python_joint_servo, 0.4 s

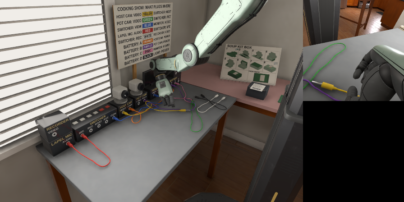R joints 26 33 40 4 -113 -138, 441 -204 53, -31 -22 -93, -51 86 -4, 10, tips 22 36 129, 23 77 131, 8 53 89, -14 49 80. Torso joints 805. Base. Camera 24 727 635, 46 -75 -48, -85 -53 1
arm.servo_j([0.457, 0.573, 0.700, 0.071, -1.973, -2.417])
arm.gripper.move(0.010)
arm.move_thumb(0.022, 0.036, 0.129)
arm.move_index(0.023, 0.077, 0.131)
arm.move_middle(0.008, 0.053, 0.089)
arm.move_ring(-0.014, 0.049, 0.080)
torso.move(0.805)
base.move(0.000, 0.000, 0.000)

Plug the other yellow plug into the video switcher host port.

arm.servo_j([0.435, 0.548, 0.727, -0.009, -1.969, -2.501])
arm.move_thumb(0.022, 0.035, 0.129)
arm.move_index(0.023, 0.078, 0.131)
arm.move_middle(0.008, 0.053, 0.090)
arm.move_ring(-0.014, 0.049, 0.079)
